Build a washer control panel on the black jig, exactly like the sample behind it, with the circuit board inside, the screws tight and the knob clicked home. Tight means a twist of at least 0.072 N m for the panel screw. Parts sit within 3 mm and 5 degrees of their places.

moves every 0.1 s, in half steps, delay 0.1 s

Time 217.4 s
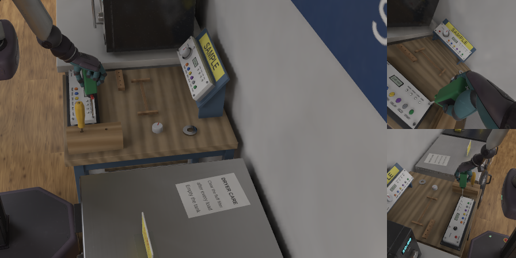C542 R420756594500600500593500537035t516521624i524572625m507572625r490543556l478542551e373623557

hold
hold
hold
hold
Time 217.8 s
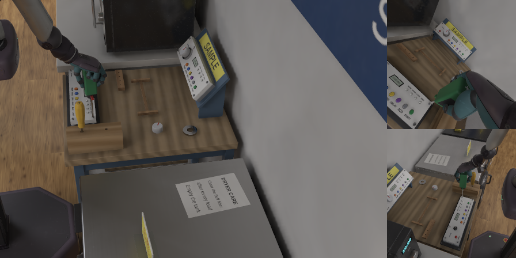C542 R420757594500600500593500537035t516521624i524572625m507572625r490543556l478542551e374623556

R498502499
R498506499
R498510499
R497512501
hold
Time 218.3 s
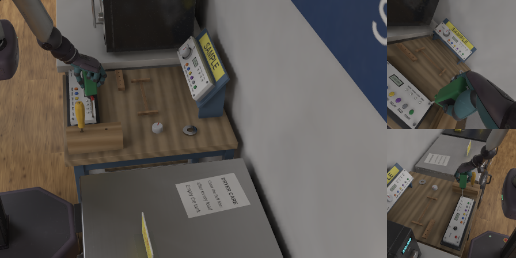C542 R420757594500600500593500537035t516521624i524572625m507572625r490543556l478542551e375624556

R498508499
hold
hold
hold
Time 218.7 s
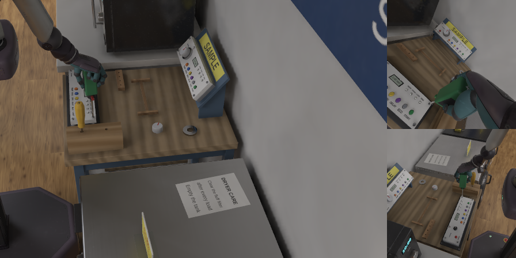C542 R420757594500600499593500537035t516521624i524572625m507572625r490543556l478542551e375624556

hold
hold
hold
hold
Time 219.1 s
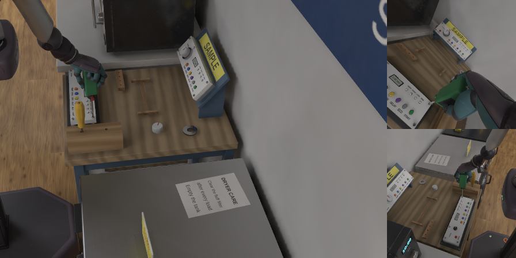C542 R420758594500600500593500537035t516521624i524572625m507572625r490543556l478542551e375624556

hold
R496508500
hold
hold
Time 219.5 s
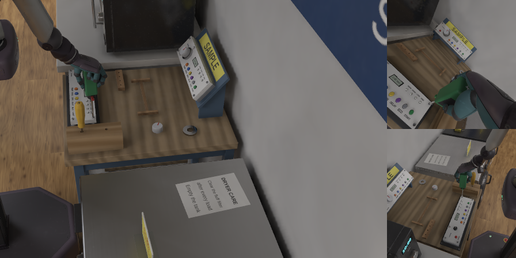C542 R420758594500600500593500537035t516521624i524572625m507572625r490543556l478542551e375624556

hold
hold
hold
R498508499
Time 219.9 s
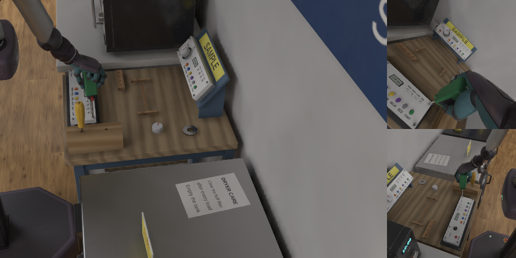C542 R420758594500600500593500537035t516521624i524572625m507572625r490543556l478542551e376624556

hold
hold
hold
hold
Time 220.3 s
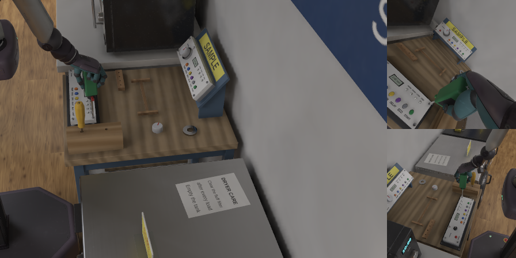C542 R420758594500600500593500537035t516521624i524572625m507572625r490543556l478542551e376624556

R497508501
hold
hold
hold
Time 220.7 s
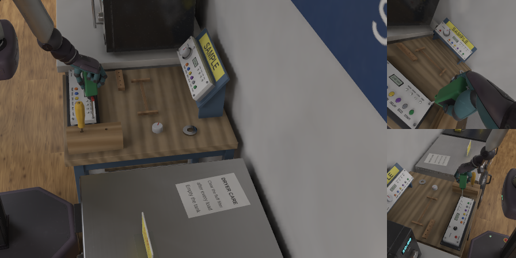C542 R420758594500600500593500537035t515521624i524572625m507572625r490543556l478542551e376624556

R497508498
Rt511538485i497481495
hold
hold
hold
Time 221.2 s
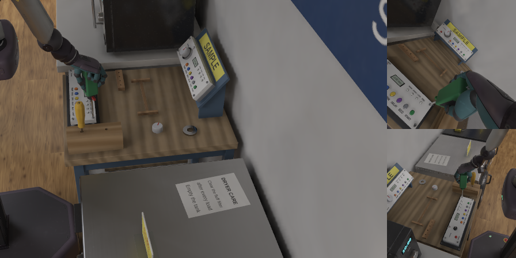C542 R420758594500600501592500539035t511522623i525571625m508573625r489544556l478542551e376625554

Rt512539485
hold
Rt513539485m497477492
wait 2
R498504496499496502500t514539485
R498502496499486502500
R499498497500478500500
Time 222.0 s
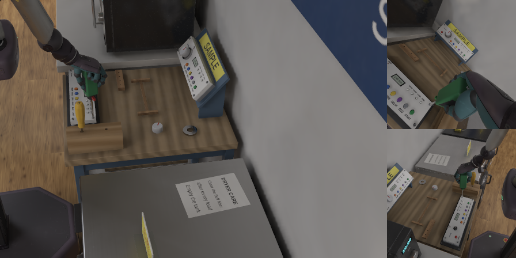C542 R420758594500600500591500542035t512522624i525571625m507573625r490543556l478542551e375625554

R499496497498476499500t514539484i496480494m498478492
R498492499498480499500
R498488499500486500500
R498484499500492500500
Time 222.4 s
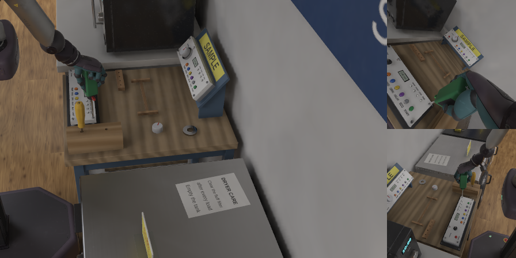C542 R420758594500600500584500554036t517521624i523572625m506572625r490543556l478542551e372627548

R497478501500496500500t509540484m499481492
R495470511t502539485m500481492
R490460527500504500500
R484456560500510500500
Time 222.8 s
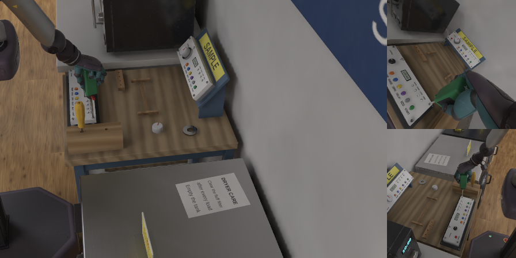C542 R420756595500600500582500557035t519521624i523572626m505571625r490543556l478542551e370628545

R476472591500516500500
R475482621500518500500e538456648
R471486630500520500500e533470640
R469490629500520500500e530482627
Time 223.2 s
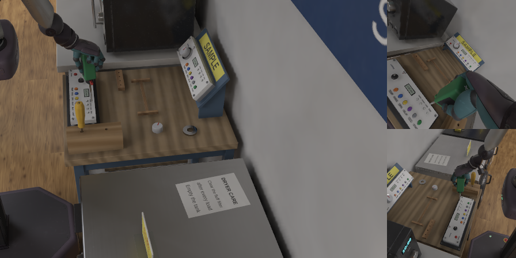C542 R417751611500600500587500550035t518521624i523572626m506571625r490543556l478542551e372619564

R467494625500520500500e525490624
R469496626500520500500e518498622
R467496630500520500500
R466498634500520500500
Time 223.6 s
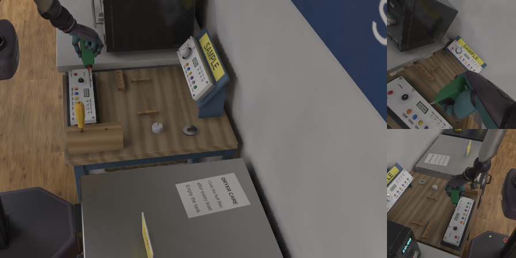C542 R412750633500600500592500539035t518521624i523572626m506571625r490543556l478542551e377617586

R463502635500520500500
R464508633500520500500e531532602
R465512629500518500500
R469516608502516501500
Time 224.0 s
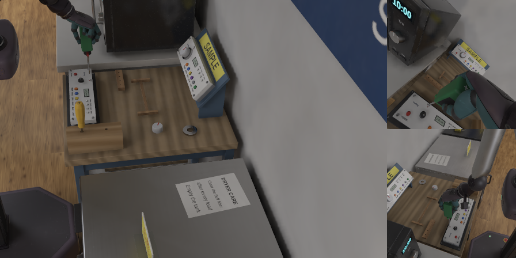C542 R407751657501600500596499528035t518521624i523572626m506571625r490543556l478542551e380620605

R477520580502512501500
R484516544500508500500
R493508519500504500500
hold
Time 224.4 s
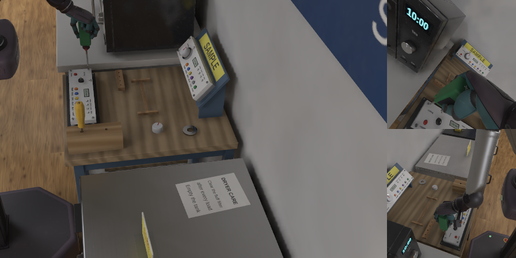C542 R403754671500600500598500521035t518521624i523572626m506571625r490543556l478542551e386626618

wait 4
R499496497
hold
hold
R499500497
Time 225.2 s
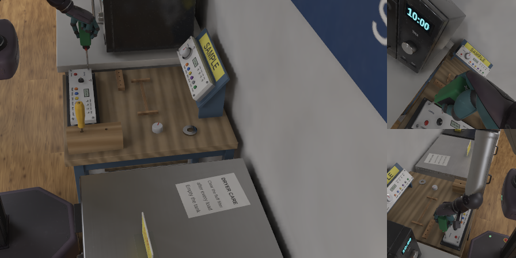C542 R403755671500600500598500521035t518521624i523572626m506571625r490543556l478542551e386627619

R500504500
R502506501
R500504500
R499504497
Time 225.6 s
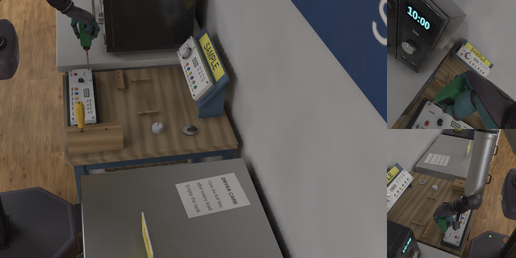C542 R404756671500600500598500521035t518521624i523572626m506571625r490543556l478542551e387628619

Rt503539485
hold
R499498497
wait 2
R499498497
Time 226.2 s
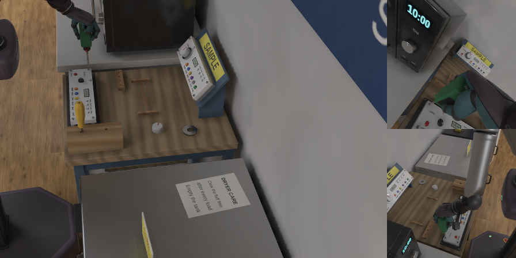C542 R404757671500600500598500521035t518521624i523572626m506571625r490543556l478542551e387628620

R498500499
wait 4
R498502496
R498506496
R498508496
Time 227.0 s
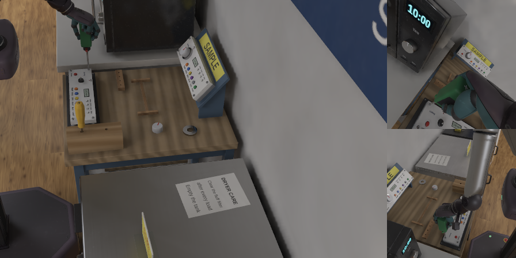C542 R404757671500600500598500521035t518521624i523572626m506571625r490543556l478542551e388629620

hold
R499508497
hold
hold
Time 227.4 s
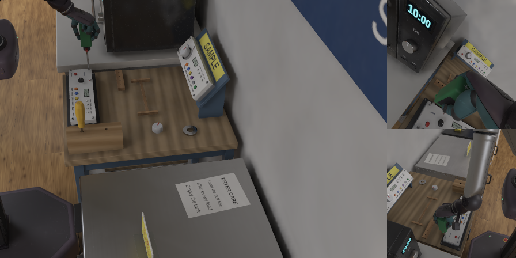C542 R404757672500600500598500521035t518521624i523572625m506571625r490543556l478542551e388629620

R499508494
hold
hold
R498508496
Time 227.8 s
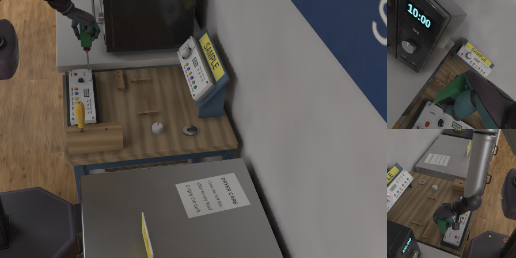C542 R404757672500600500598500521035t518521624i523572625m506571625r490543556l478542551e388629620

hold
R498508496
hold
R498508496
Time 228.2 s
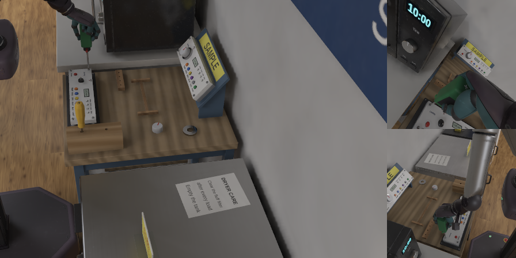C542 R404757672500600500598500521035t518521624i523572625m506571625r490543556l478542551e388629621

hold
hold
hold
hold
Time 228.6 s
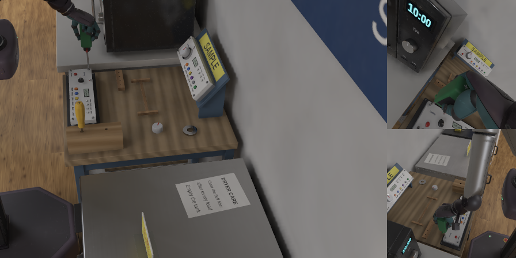C542 R404758672500600500598500521035t518521624i523572625m506571625r490543556l478542551e388629621

R499508494
hold
hold
R496508495
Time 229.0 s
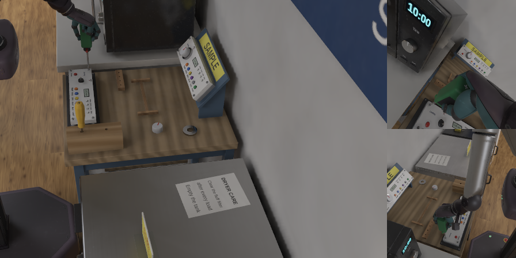C542 R404758672500600500598500521035t518521624i523572625m506571625r490543556l478542551e388630621

Rt504539485i499480494m499482493
R498508496
R498508496
hold
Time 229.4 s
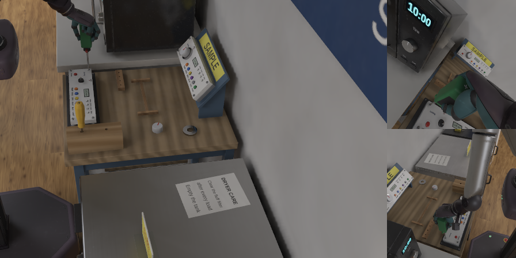C542 R404758672500600500598500521035t520521624i524572625m505570625r490543556l478542551e388630621

R498508496
hold
R498510496
hold
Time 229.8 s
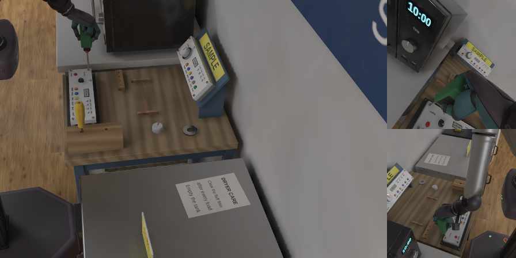C542 R404758672500600500598500521035t520521624i524572625m505570625r490543556l478542551e388630621

R498508496
hold
R496508495t512538485m499477491
hold
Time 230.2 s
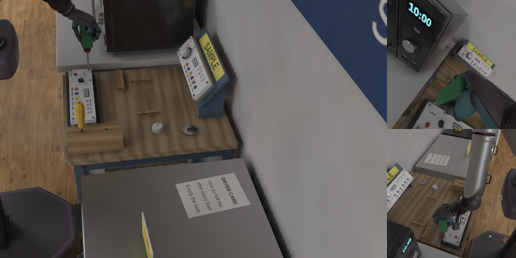C542 R404758672500600501598500522035t510522623i525571625m507574625r489544556l478542551e389630621

Rt515539485
hold
hold
R496506495498494499500t516539484
R496502495498484499500
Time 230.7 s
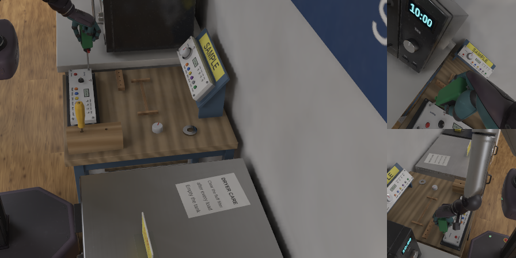C542 R404758672500600501597499523035t511522624i525571625m506574625r489543556l478542551e389630621

R497500493498478499500t517539484
R498496496500476500500
R498492496500480500500
R497488498500486500500
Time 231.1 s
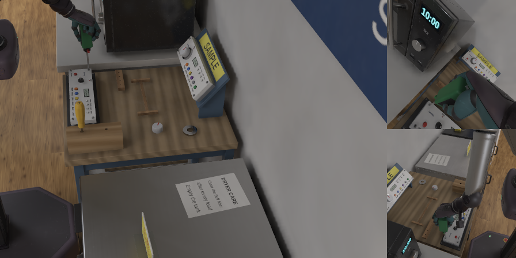C542 R404758671500600500593500537035t517521624i525571625m506572625r490543556l478542551e388629618

R497484498500492500500t512540484i497479494m499480492
R497478498500494500500
R495468497503494499500
R487458494503490499500t500539485i497479494m500481492
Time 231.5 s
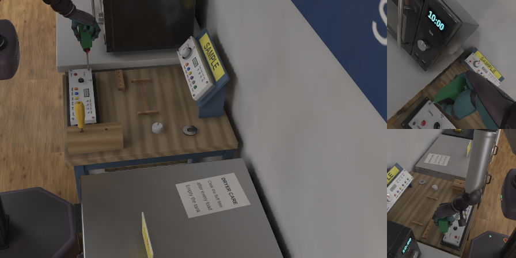C542 R404757671500600499590500543035t520521624i525572626m505572625r490543556l478542551e388628616

R466450491503484499500
R441454482503476499500
R423486476503470499500
R420506477503468502500
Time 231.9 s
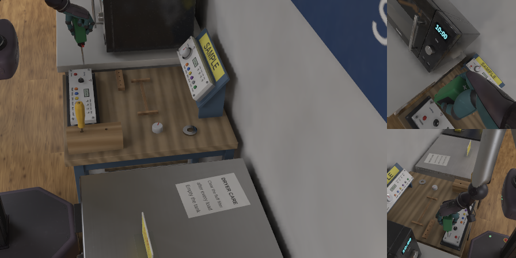C542 R397750670501600501585499553035t521522624i524573626m505571625r490543556l478542551e382622612

R437520480503472502500
R457526485502480501500
R477520491502488501500
hold
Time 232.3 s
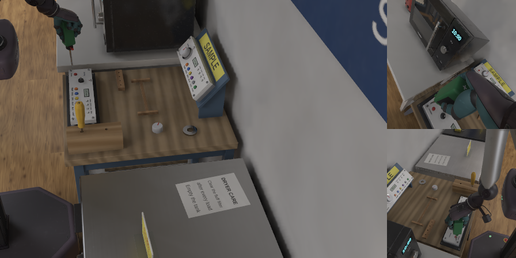C542 R387754667500600503576498565035t520522624i524573626m505571625r490543556l478542551e383623611

hold
Rt501538485
hold
hold
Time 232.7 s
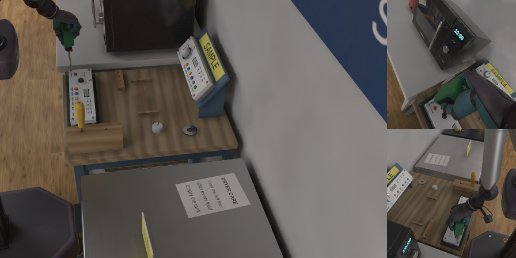C542 R387755667500600503575498567035t521522624i524573626m505571625r490543556l478542551e385624611

R496498495
R493500493
R493500493
R496500495
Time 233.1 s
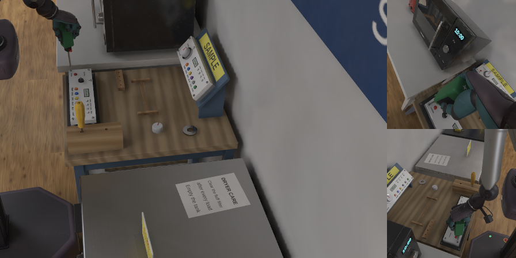C542 R386755667500600503575498566035t521522624i524573626m505571625r490543556l478542551e386624612

R497502498
R498502496
R498504496e512510500
R498502496
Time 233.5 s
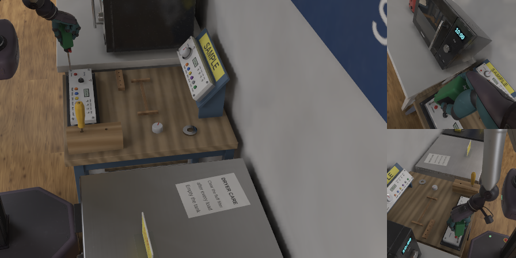C542 R386756667500600503575498566035t521522624i524573626m505571625r490543556l478542551e386625612

hold
hold
R498498499
hold
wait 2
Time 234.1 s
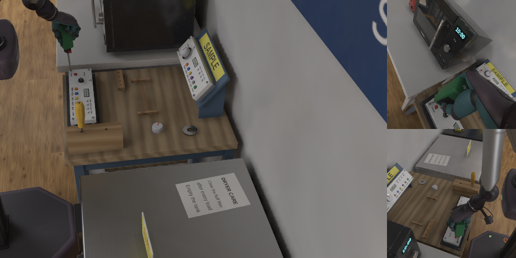C542 R386757667500600503575498566035t521522624i524573626m505571625r490543556l478542551e388626612

R499500497
R499504497t502539485
R499508497
R498510496
R498510496
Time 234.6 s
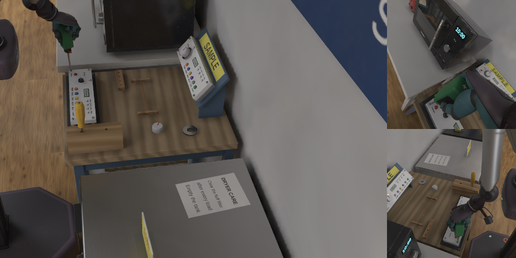C542 R386757667500600503575498566035t522522624i524573626m505571625r490543556l478542551e388627612

hold
R498508496
hold
hold
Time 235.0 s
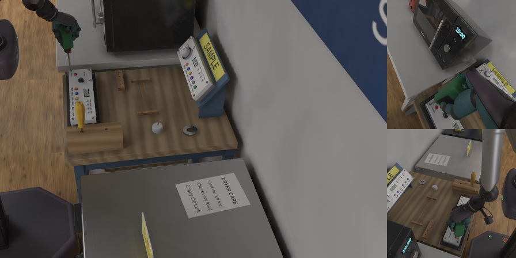C542 R386757667500600503575498566035t523522624i524573626m505570624r490543556l478542551e389627613

Rt499538485m501483494
hold
hold
R498508496
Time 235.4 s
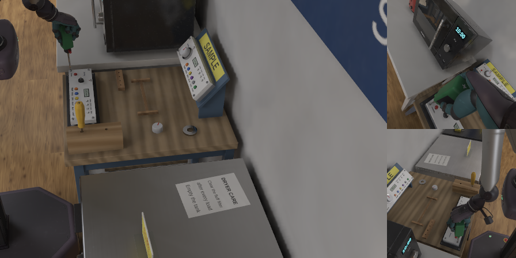C542 R386757667500600503575498566035t523522624i524573626m506571625r490543556l478542551e389627613

hold
hold
hold
R498508496
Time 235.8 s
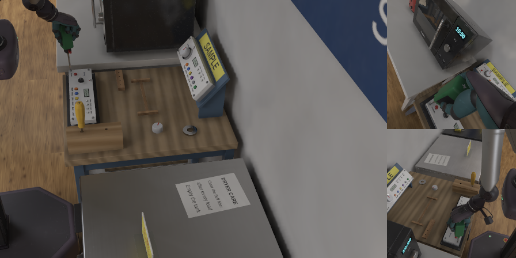C542 R386757667500600503575498566035t523522624i524573626m506571625r490543556l478542551e389627613

hold
hold
R498508496
hold
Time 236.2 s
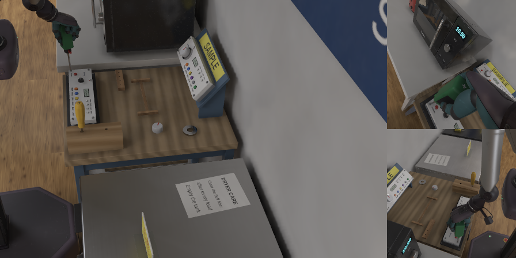C542 R386757667500600503575498567035t523522624i524573626m506571625r490543556l478542551e389627613

hold
hold
R498508496
hold
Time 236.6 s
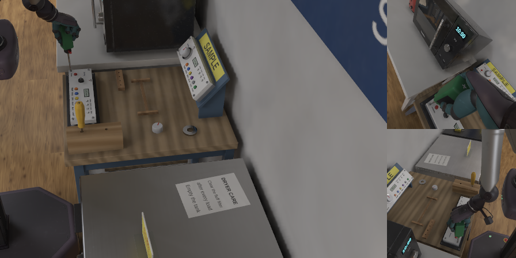C542 R386757667500600503575498567035t523522624i524573626m506571625r490543556l478542551e389627613

hold
R498508496
hold
hold
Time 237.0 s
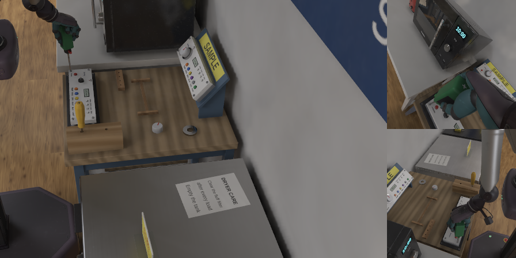C542 R386758667500600503575498567035t520522624i525573626m506572625r490543556l478542551e389628613

R499508494i497479494m499478492
Rt512538485i497481494m498476491
hold
Rt516539485m497475491
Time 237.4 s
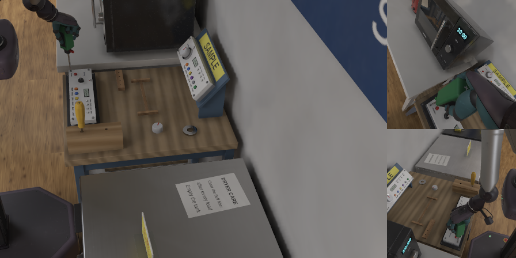C542 R385758668500600504573498568035t511522624i526570625m508575625r490543556l478542551e390628613

R500510493t517539484
hold
Rt518539484
hold
R500508493t519540483i495482494
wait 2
R500506493497494501500
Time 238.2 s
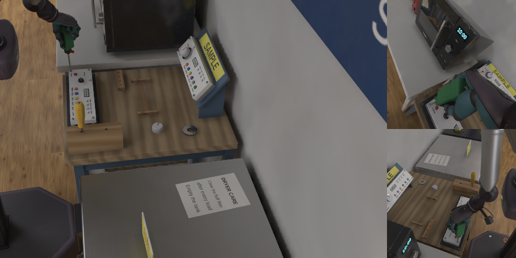C542 R386758667500600503573498569036t512522624i526571625m508575625r490543556l478542551e390628612

R501502494497482501500
R501500494500472500500
R501496494500470500500
R500492496500476500500
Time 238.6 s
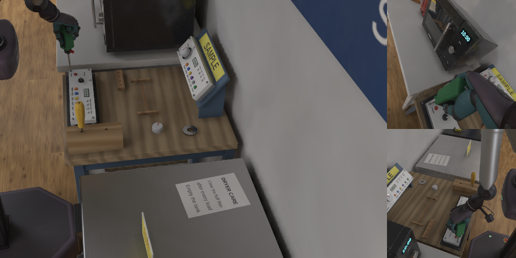C542 R386758667500600503565498576036t516522624i525571625m507574625r490543556l478542551e390627610

R498490496500482500500t513540483i496479494m498477491
R498484496500490500500
R498478496502494501500t511540483m498479492
R502472489
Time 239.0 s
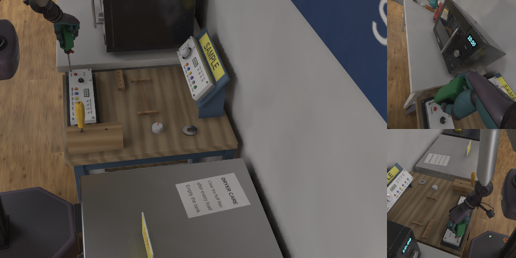C542 R386757667499600502553499585035t521521624i524572625m505572625r490543556l478542551e391627606

R506464478t499539485m501480492
R521460452500506500500
R533458424
R539476399499508502500
